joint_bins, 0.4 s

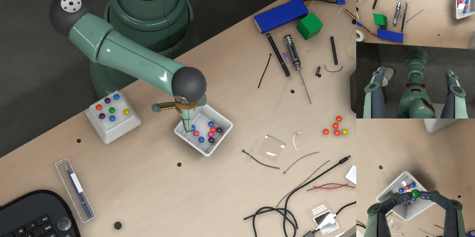R joints 95 40 -95 72 -88 85 52, 493 -211 69, 0 0 -100, -94 34 0, 9, tips 0 -10 84, 0 10 85. L joints 119 23 -83 98 -64 103 -11, 342 17 269, 0 0 -100, 0 -100 0, 83, tips 0 50 96, 0 -49 97. Torso joints 396. Camera 778 -457 1112, -26 21 -94, 54 84 4

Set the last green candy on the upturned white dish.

129 186 128 183 123 127 130 16 128 128 128 128 128 128 128 128 128 128 128 128 128 255 128 128 128 128 128 128 128
